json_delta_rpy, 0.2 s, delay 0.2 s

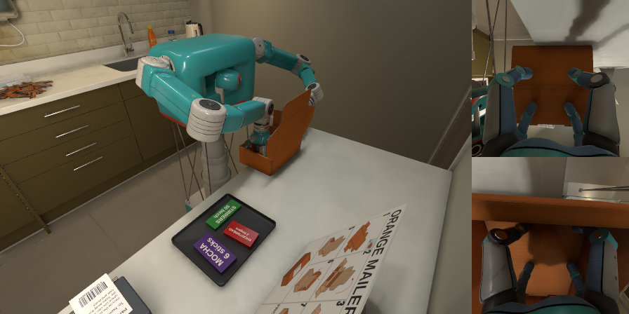R 334 -40 815, 1 0 -100, -76 65 -1, 86, tips 0 -50 123, 51 0 123, 0 50 123, -50 0 123. L 351 151 885, -2 -91 -42, 71 28 -64, 74, tips 0 44 123, 44 0 123, 0 -43 123, -44 0 123. Base. Camera 795 -690 1377, -55 60 -58, 75 66 -3

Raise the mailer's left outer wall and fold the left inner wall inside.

{"left": {"position": {"x": -4.3, "y": -15.7, "z": 0.2}, "rotation": {"roll": 4.7, "pitch": 0.0, "yaw": 1.2}}}
